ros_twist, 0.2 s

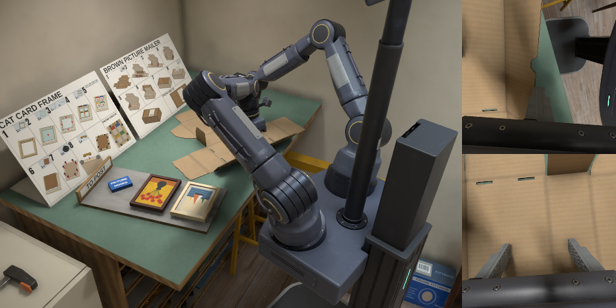R 540 -127 898, 8 40 -91, 98 -18 0, 89. L 383 -43 949, -22 4 -97, -96 18 23, 0. Base. Camera -393 897 1803, 56 -59 -58, -73 -68 0

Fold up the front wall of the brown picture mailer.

right_twist: {linear: {x: 0.000, y: 0.000, z: 0.000}, angular: {x: 0.00, y: 0.00, z: 0.00}}
right_gripper: {position: 0.090}
left_twist: {linear: {x: 0.081, y: -0.014, z: 0.018}, angular: {x: -0.05, y: -0.34, z: -0.01}}
left_gripper: {position: 0.000}
cmd_vel: {linear: {x: 0.000, y: 0.000}, angular: {z: 0.00}}
